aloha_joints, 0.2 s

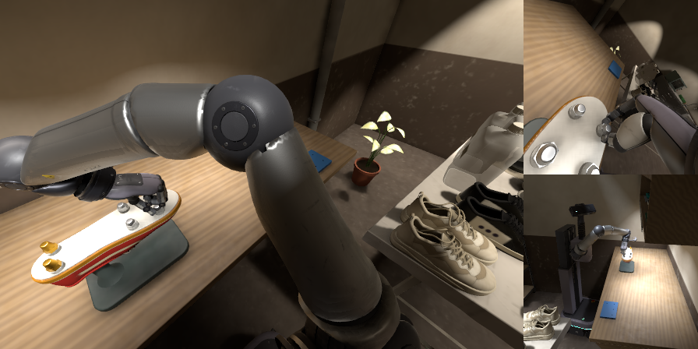R joints 140 0 50 82 129 104 -31, 454 -16 169, 1 -1 -100, -8 -100 0, 3, tips 3 28 103, 16 48 105, 6 38 53, -8 36 47. Torso joints 654. Base. Head -36 44. Camera 119 -49 510, 58 -42 -70, -59 -81 0
[2.449, 0.002, 0.881, 1.438, 2.253, 1.822, -0.547, 0.03, 0.003, 0.028, 0.103, 0.016, 0.048, 0.105, 0.006, 0.038, 0.053, -0.008, 0.036, 0.047, 0.654, 0.000, 0.000, 0.000, -0.630, 0.774]

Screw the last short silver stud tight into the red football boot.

[2.450, 0.001, 0.884, 1.435, 2.260, 1.827, -0.547, 0.00, 0.003, 0.029, 0.103, 0.016, 0.048, 0.106, 0.006, 0.037, 0.053, -0.008, 0.036, 0.047, 0.654, 0.000, 0.000, 0.000, -0.628, 0.775]
